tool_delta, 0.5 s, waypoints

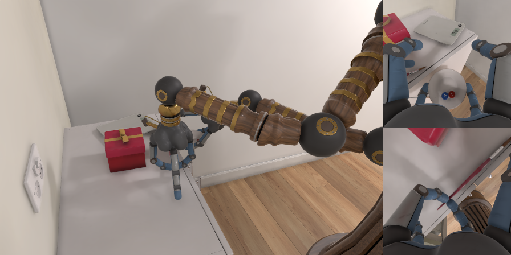R -66 616 770, 0 100 0, 99 0 16, 0, tips 0 -8 162, 153 0 151, 0 11 163, -137 0 165. L -26 588 1007, -79 52 32, -5 -59 81, 157, tips 0 88 179, 88 0 179, 0 -88 179, -89 0 179. Camera 647, 0 51 86, 100 1 0

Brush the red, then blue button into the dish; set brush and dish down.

R406475500500500498499t500502499i500500500m500497498r497500497 L545469450507501493485t500500500i500500500m490516500r516490500
